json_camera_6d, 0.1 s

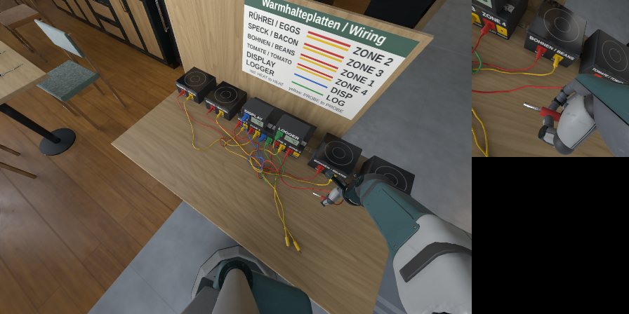R 317 161 644, -41 60 68, 72 -25 65, 1, tips 17 36 106, 18 59 108, 6 45 63. Base. Head 108 62. Camera 1579, 0 -47 -88
{"arm": {"position": [0.317, 0.161, 0.644], "rotation": [-0.564, -0.758, 0.327, 0.716, -0.252, 0.651], "gripper": 0.001, "thumb": [0.017, 0.036, 0.106], "index": [0.018, 0.059, 0.108], "middle": [0.006, 0.045, 0.063]}, "base": [0.000, 0.000, 0.000], "head": [1.890, 1.082]}

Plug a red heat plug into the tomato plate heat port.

{"arm": {"position": [0.290, 0.155, 0.636], "rotation": [-0.765, -0.579, 0.282, 0.559, -0.380, 0.737], "gripper": 0.000, "thumb": [0.019, 0.051, 0.098], "index": [0.021, 0.045, 0.100], "middle": [0.006, 0.045, 0.063]}, "base": [0.000, 0.000, 0.000], "head": [1.890, 1.082]}
